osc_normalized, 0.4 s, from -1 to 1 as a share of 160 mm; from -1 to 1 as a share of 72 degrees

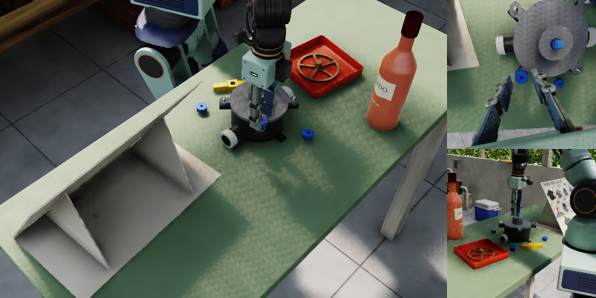R 368 -409 117, 0 -1 -100, 23 97 -1, 39. Camera 590 -1219 992, -23 60 -77, 93 36 0

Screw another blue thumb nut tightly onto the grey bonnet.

[-0.063, 0.264, 0.328, 0.003, 0.004, 0.243, 0.43]
